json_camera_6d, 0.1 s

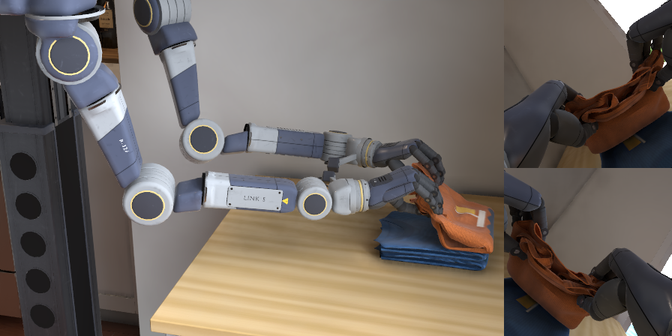R 345 70 1424, 81 52 26, 58 -78 -26, 5, tips 14 30 124, 21 50 126, 1 50 127, -13 48 122, -28 49 110. L 372 31 1535, 68 70 -22, -47 64 60, 2, tips 18 -40 123, 21 -59 126, 4 -56 125, -13 -52 122, -27 -53 109. Base. Camera 707, -1 -93 -36
{"right": {"position": [0.345, 0.070, 1.424], "rotation": [-0.065, -0.356, 0.932, 0.576, -0.776, -0.256], "gripper": 0.005, "thumb": [0.014, 0.030, 0.124], "index": [0.021, 0.050, 0.126], "middle": [0.001, 0.050, 0.127], "ring": [-0.013, 0.048, 0.122], "little": [-0.028, 0.049, 0.110]}, "left": {"position": [0.372, 0.031, 1.535], "rotation": [-0.562, 0.307, -0.768, -0.473, 0.642, 0.604], "gripper": 0.002, "thumb": [0.018, -0.040, 0.123], "index": [0.021, -0.059, 0.126], "middle": [0.004, -0.056, 0.125], "ring": [-0.013, -0.052, 0.122], "little": [-0.027, -0.053, 0.109]}, "base": [0.000, 0.000, 0.000]}

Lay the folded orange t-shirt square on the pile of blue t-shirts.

{"right": {"position": [0.335, 0.076, 1.429], "rotation": [-0.065, -0.356, 0.932, 0.570, -0.780, -0.257], "gripper": 0.000, "thumb": [0.019, 0.061, 0.112], "index": [0.019, 0.031, 0.116], "middle": [0.005, 0.038, 0.120], "ring": [-0.013, 0.047, 0.122], "little": [-0.028, 0.049, 0.110]}, "left": {"position": [0.364, 0.037, 1.540], "rotation": [-0.562, 0.308, -0.768, -0.474, 0.641, 0.604], "gripper": 0.000, "thumb": [0.019, -0.065, 0.111], "index": [0.020, -0.042, 0.119], "middle": [0.004, -0.050, 0.122], "ring": [-0.013, -0.052, 0.122], "little": [-0.027, -0.053, 0.109]}, "base": [0.000, 0.000, 0.000]}
